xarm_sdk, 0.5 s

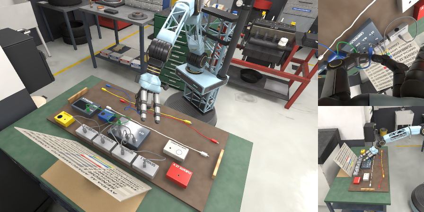R 820 398 149, 51 23 -83, 17 92 36, 3, tips 0 -16 158, 30 126 155, 0 11 160, -30 125 157. Base. Camera 1082 889 704, -44 -58 -68, -83 56 5
arm.set_servo_cartesian([820.2, 397.9, 149.4, 156.7, 25.6, 159.1])
arm.set_gripper_position(19)
arm.move_thumb(0.0, -16.1, 157.9)
arm.move_index(30.3, 126.3, 155.4)
arm.move_middle(0.0, 10.6, 160.1)
arm.move_ring(-30.3, 125.1, 156.6)
base.move(0.0, 0.0, 0.0)

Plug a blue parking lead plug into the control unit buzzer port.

arm.set_servo_cartesian([753.8, 426.3, 142.7, 154.2, -8.6, 140.0])
arm.set_gripper_position(0)
arm.move_thumb(0.0, -9.4, 153.1)
arm.move_index(30.3, 125.6, 155.8)
arm.move_middle(0.0, -0.2, 153.4)
arm.move_ring(-30.3, 126.6, 155.4)
base.move(-0.3, 0.0, 0.0)
